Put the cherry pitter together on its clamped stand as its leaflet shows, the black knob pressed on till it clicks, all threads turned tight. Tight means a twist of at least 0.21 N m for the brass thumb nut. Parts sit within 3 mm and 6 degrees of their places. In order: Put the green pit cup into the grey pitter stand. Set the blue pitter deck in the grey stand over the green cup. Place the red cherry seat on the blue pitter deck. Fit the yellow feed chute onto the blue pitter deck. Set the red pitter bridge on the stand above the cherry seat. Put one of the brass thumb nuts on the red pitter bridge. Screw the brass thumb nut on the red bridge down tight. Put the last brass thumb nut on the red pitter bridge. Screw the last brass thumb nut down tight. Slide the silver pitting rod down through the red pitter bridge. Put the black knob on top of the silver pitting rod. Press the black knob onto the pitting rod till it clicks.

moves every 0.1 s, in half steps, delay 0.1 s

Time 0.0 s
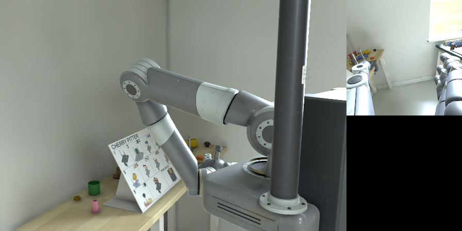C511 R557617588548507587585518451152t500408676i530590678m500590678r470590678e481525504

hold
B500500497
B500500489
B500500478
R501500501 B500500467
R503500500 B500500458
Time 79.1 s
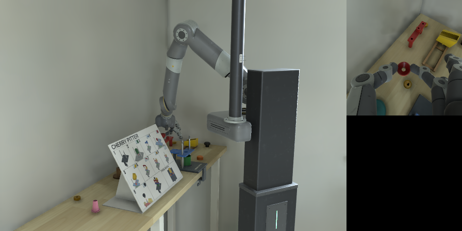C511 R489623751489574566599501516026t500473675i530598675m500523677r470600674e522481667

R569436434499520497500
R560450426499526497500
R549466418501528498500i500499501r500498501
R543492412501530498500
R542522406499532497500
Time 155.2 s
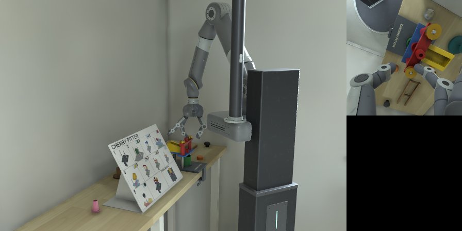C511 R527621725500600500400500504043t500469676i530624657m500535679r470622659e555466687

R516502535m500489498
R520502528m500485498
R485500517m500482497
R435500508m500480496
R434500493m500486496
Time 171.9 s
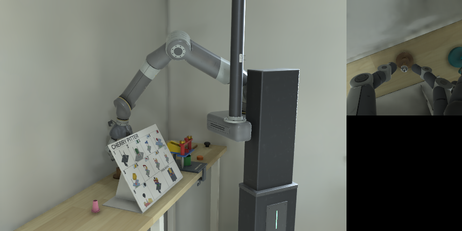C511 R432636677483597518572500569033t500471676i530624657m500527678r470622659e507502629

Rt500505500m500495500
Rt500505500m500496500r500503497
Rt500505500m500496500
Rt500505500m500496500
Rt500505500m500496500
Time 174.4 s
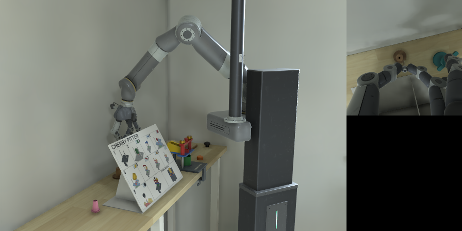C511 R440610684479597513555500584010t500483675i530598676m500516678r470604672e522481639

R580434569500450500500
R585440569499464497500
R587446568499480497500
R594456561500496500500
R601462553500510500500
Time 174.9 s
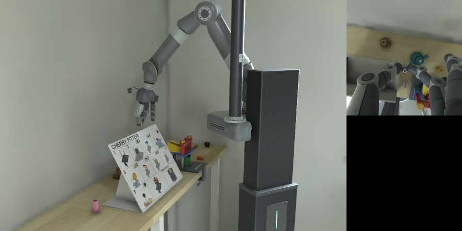C511 R464594702476597507529500596010t500483675i530598676m500516678r470604673e545464656

R609468544499522497500
R612474539499532497500
R611482529501544498500
R607486524501552498500
R590488517499554497500
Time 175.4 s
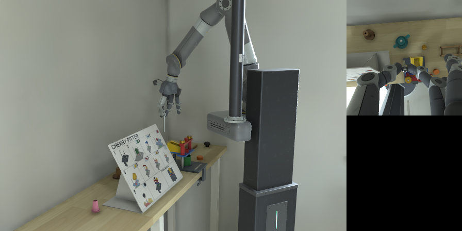C511 R495587712479597515559501581010t500483675i530598676m500516678r470604673e569456657

R572492512499554497500
R561496511501556498500
R558498509501558498500
R554504507501558498500
R545522506501552498500
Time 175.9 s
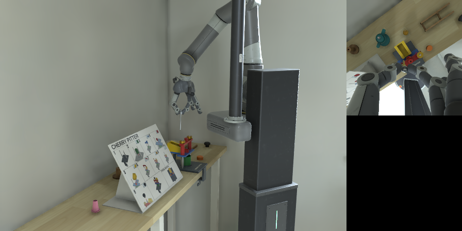C511 R513587715489597523592501540010t500483675i530598676m500516678r470604673e584454660

R532538505501540498500
R515540502501522498500
R506534501
R502516501
R500504500500500500500
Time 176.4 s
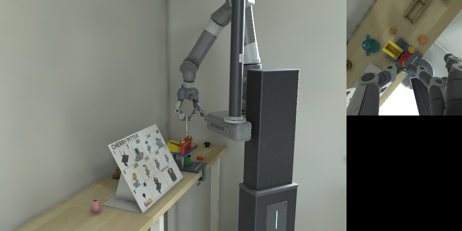C511 R518595715495597525598500522010t500483675i530598676m500516678r470604673e575455659

hold
hold
hold
R500498500
hold
R498502503499500497500
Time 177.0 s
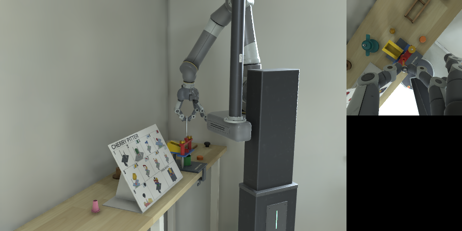C511 R518595715495597524598500522010t500483675i530598676m500516678r470604673e574455659

R497506505
R495508504e478504489
R499510502e480504490
R501510498
R502510501
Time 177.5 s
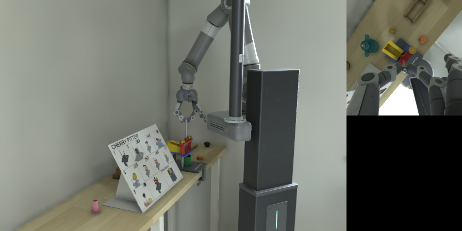C511 R517598716496597524598499522010t500483675i530598676m500516678r470604673e569456657

R502506501
hold
hold
R500500500
hold
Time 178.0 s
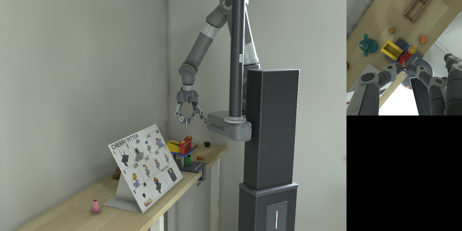C511 R518599716496597524598499522010t500483675i530598676m500516678r470604673e568456657

R500502500
R500514500
R500530500
R499542502
R499548502
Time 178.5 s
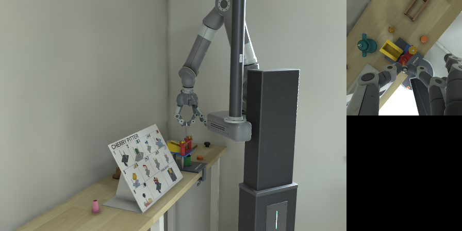C511 R517605716496597524598499522010t500483675i530598676m500516678r470604673e560458656

R503548499
R503546499
R500540500
R500532500
R501524498
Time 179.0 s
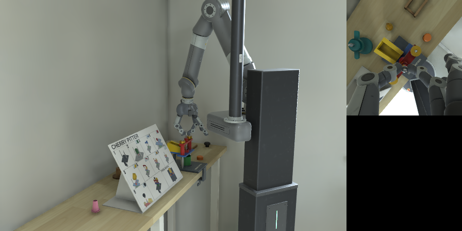C511 R517617716496597524598499522010t500483675i530598676m500516678r470604673e547463660

R501516498
R500508500
R500502500
hold
hold
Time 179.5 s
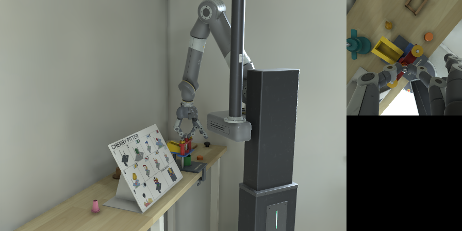C511 R517619716496597524598499522010t500483675i530598676m500516678r470604673e545464662

R500498500t500509497m500484494r500501499
R500496500t500503499m500495498r500501500
Rt500499500m500501500
Rt500498500m500502500
Rt500496500m500503500r500499501
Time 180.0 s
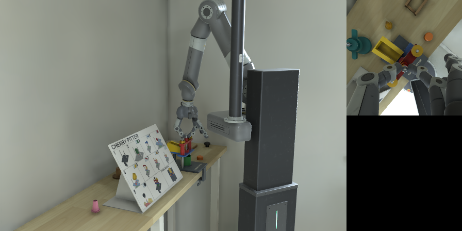C511 R517619716496597524598499522014t500482676i530598676m500519678r470605672e545464661

Rt500495500i500502499m500504500r500501500
Rt500492500i500514492m500506500r500509493
Ri500520487r500512491
Ri500518488
R500498500t500496500i500514489m500503500
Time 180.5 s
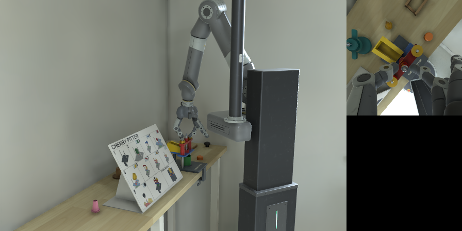C511 R517619716496597524598499522028t500474676i530615665m500525678r470611668e545464661

R500484500t500489500i500509493m500511500r500515488
R502466501t500485500i500505495m500515500
R502452501r500511491
R504448509503500499500
R511460539507500500500t500496500
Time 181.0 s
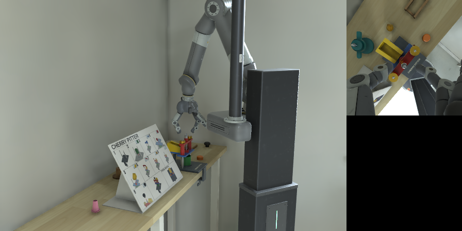C511 R518609717496597525598499522057t500459676i530624658m500539678r470624657e555460657

R520478568511500502500i500501499
R525500583514498504500
R529518585514498504500
R532526579514500504500
R535526579514500504500
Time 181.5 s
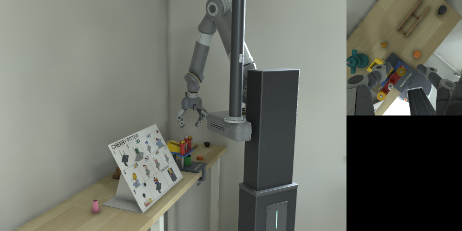C511 R525610738493593536597499523059t500458676i530624657m500540678r470625657e552462665

R538524576514500504500
R539526579512502503500
R539528584511504502500
R538530588508506502500
R539532595505510503500e493536582
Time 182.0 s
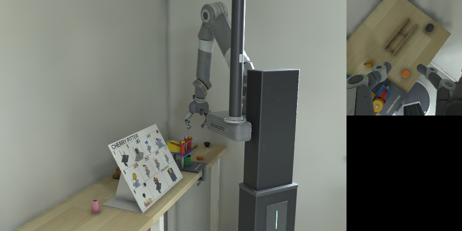C511 R535617761492589545598499520059t500458676i530624657m500540678r470625657e549468686

R542536602503514502500e494542585
R541540603502516501500
R540540605500518500500
R537538606496518500500
R537536606490520501500
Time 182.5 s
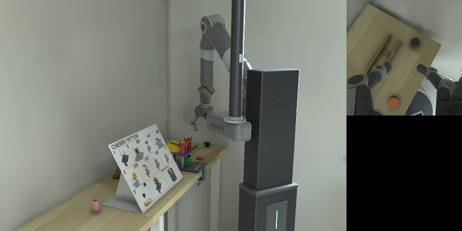C511 R546628791498589545600500505059t500458676i530624657m500540678r470625657e551481710

R537538606484522500500
R532542594483518501500
R521550566487512502500
R514552539492508502500
R504542516
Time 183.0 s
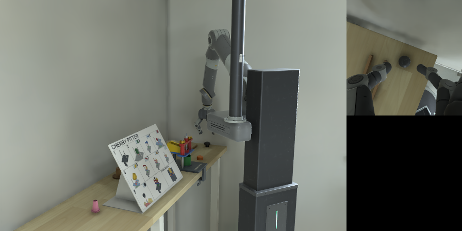C511 R554641812504595532599500489059t500458676i530624657m500540678r470625657e561497730

R499528502
R499514497
R498502499500500500500
R500498500
hold
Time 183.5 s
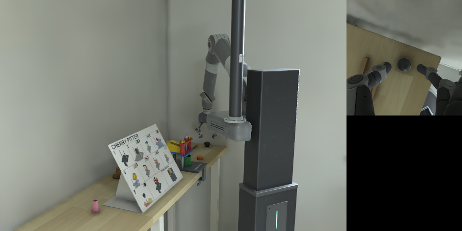C511 R554645813503595532599500489059t500458676i530624657m500540678r470625657e561500732

R500504500
R500518500
R500530500
R500540500
R499540502
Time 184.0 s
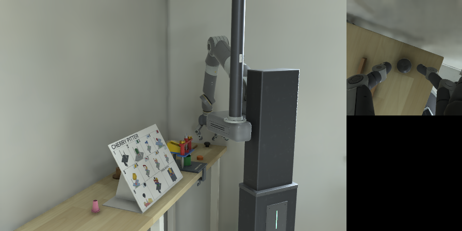C511 R554651813503595532599500489059t500458676i530624657m500540678r470625657e560504734

R500534500
R500522500
R501510498
hold
hold
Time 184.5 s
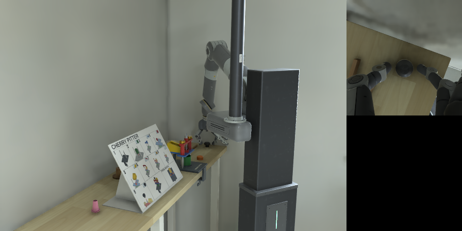C511 R554656813503595532599500489059t500458676i530624657m500540678r470625657e559508736

hold
Rt500507500m500493500
Rt500512500m500488500
Rt500512500m500488500
Rt500512500m500489500
Rt500507498i500498502m500490497r500499501
Rt500517494i500496504m500473490r500496504
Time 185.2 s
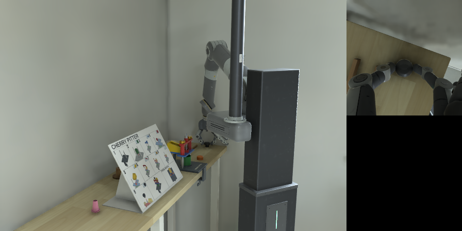C511 R554656813503595532599500489036t500469676i530624657m500529679r470625657e559508736

Rt500528488i500493506m500457478r500492507
Rt500531486i500492506m500453475r500491507
Rt500532486i500492506m500452475r500492507
Ri500492506r500492506
Rt500531487i500492505r500492505
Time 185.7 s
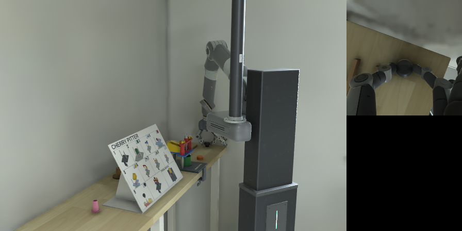C511 R554656813503595532599500489033t500471675i530615665m500527677r470615665e559508736

Ri500492505r500492505
Ri500492505r500493504
R500494500i500492505r500492505
R500476500i500492505r500492504
R497456493500498500500i500492504
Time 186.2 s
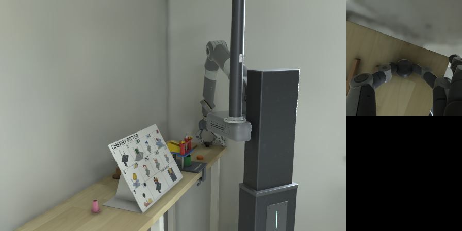C511 R554655813503595532599500489033t500471675i530603672m500527677r470603673e559507735

R492440479500490500500
R483434455500480500500i500496502r500496502e523432462
R473438428500470500500e527426455
R465444410500462500500e528426449
R460448404498458499500
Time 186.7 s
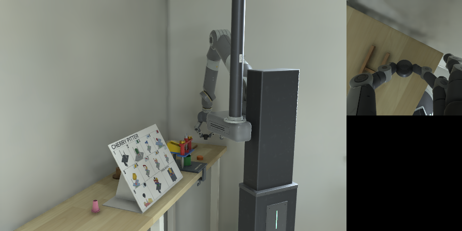C511 R549639800497594533600500508033t500471675i530596676m500527677r470596676e564488724

R459450401498458499500
R461450402497460501500
R461450402497460501500
R460450404499458502500
R459450401497456501500
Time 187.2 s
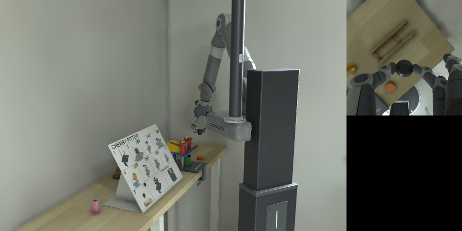C511 R538624773485594530589500546032t500471675i530595676m500527677r470595676e572472708

R461452402498454499500
R461454402497452501500
R459454401497448501500
R463454406497446501500e550476455
R466458412497444501500e540480456
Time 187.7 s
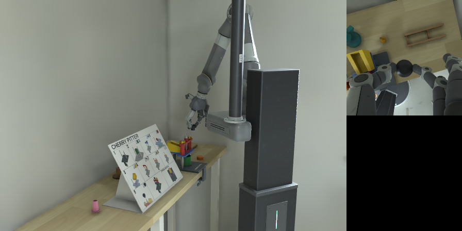C511 R527611745474595520558499581032t500471675i530595676m500527677r470595676e585462692

R467460415497444501500e534484459
R471462420496444502500e528486461
R476468423496444502500
R481490435496450502500
R485516451496462502500
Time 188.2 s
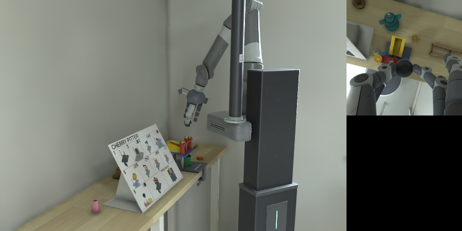C511 R519601722468595504510499600032t500471675i530595676m500527677r470595676e591458682

R490530473497478501500
R496530491
R498518499
hold
hold
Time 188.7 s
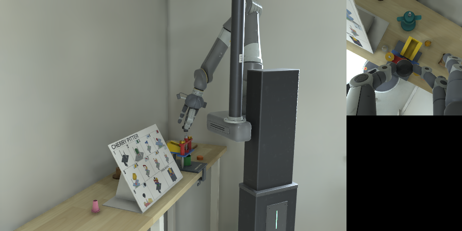C511 R518607717468595499496500600032t500471675i530595676m500527677r470595676e590461690

hold
hold
R499504497
R500510496
R499512497
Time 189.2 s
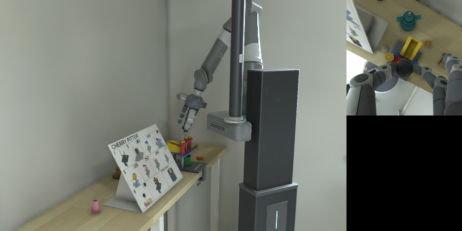C511 R518608716468595499496500600032t500471675i530595676m500527677r470595676e590461691

R498514499
R500514500
R501514498
R501514498
R500512500
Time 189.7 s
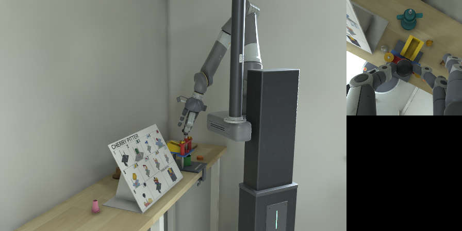C511 R518612716468595499496500600032t500471675i530595676m500527677r470595676e588463695

hold
R500506500
hold
hold
R500512500
R500520500
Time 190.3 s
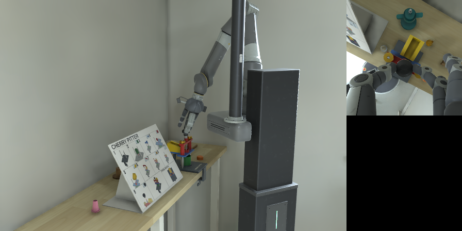C511 R518612716468595499496500600032t500471675i530595676m500527677r470595676e588463695

R500526500
R500530500
hold
hold
R500510500
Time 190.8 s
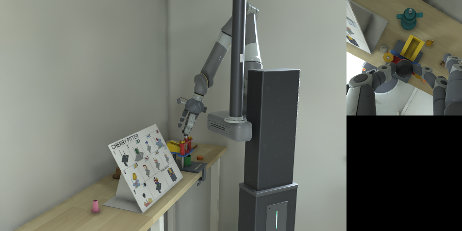C511 R518613716467595499496499600032t500471674i530595676m500527676r470595676e587464696

R500494500
R498480499
R499468497
R501476498
hold
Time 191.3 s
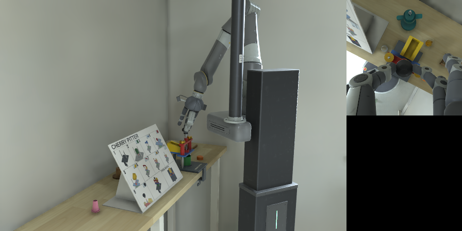C511 R518608716468595499496500600033t500471675i530595676m500527677r470595676e589461690

hold
hold
R500510500
R500520500
R500524500
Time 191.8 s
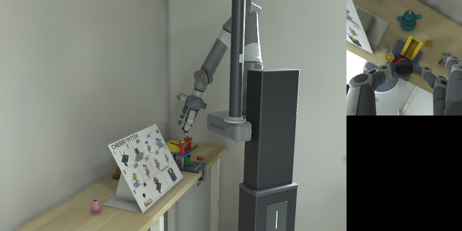C511 R518610716468595499496500600033t500471675i530595676m500527677r470595676e589462693

R500520500
R501512498
hold
hold
R500502500t500524491i500499500m500463484
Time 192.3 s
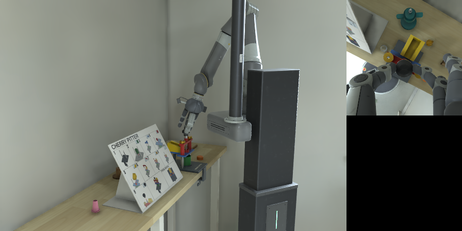C511 R518613716468595499496500600033t500471675i530595676m500527677r470595676e587463695

R500498500t500508498i500499500m500487497
Rt500499500i500501500m500501500
R500494500t500498500i500501500m500502500
R500482500t500497500m500502500
R500466500t500496500m500503500
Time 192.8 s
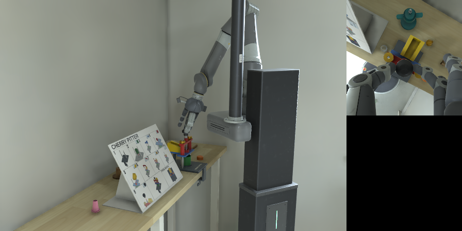C511 R518611716468595499496500600038t500469675i530596676m500530678r470595676e588462693

R500446500t500487500i500514492m500512500r500514492
R500436500502500497500t500479501i500520488m500520500r500522487
R500440500504502493500t500478501i500520487m500522500r500523486
R497450498505502491500i500515489r500516489
R498456499505500491500t500491500i500511492r500509493
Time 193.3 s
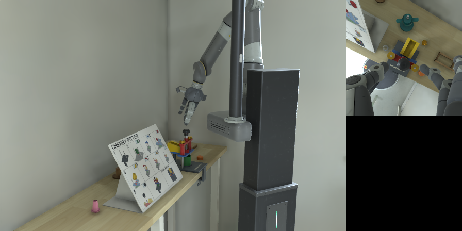C511 R518595716472596502497497600082t500447676i530617663m500552678r470619662e587456671

R500458500503500490500i500507494r500505496e431492389
R498452499505502487500i500504496r500503497e433502386
R495442497509504485500i500502498e454508393
R498450496509504485500t500499500e476508423
R501466498507502488500r500501499e489506456
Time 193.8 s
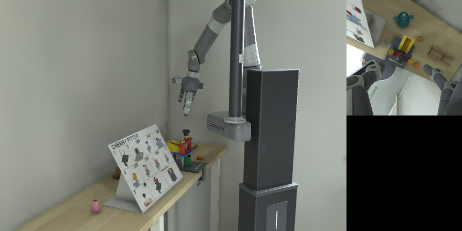C511 R517582715484598510499490599088t500443676i530624657m500555678r470624658e572456642

R501482503
R501494503
hold
hold
hold
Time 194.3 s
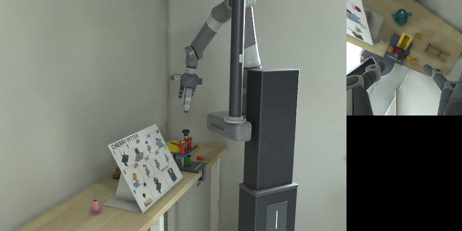C511 R517579716487598511498488599089t500443676i530624657m500555678r470624657e572457639

hold
hold
R500502500
hold
hold
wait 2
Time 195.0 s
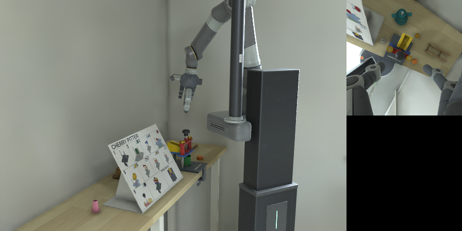C511 R517580716487598511498488599089t500443676i530624657m500555678r470624657e572457640

hold
hold
hold
hold
hold
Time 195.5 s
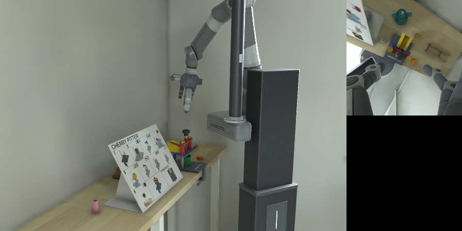C511 R517580716487598511498488599089t500443676i530624657m500555678r470624657e572457640

done
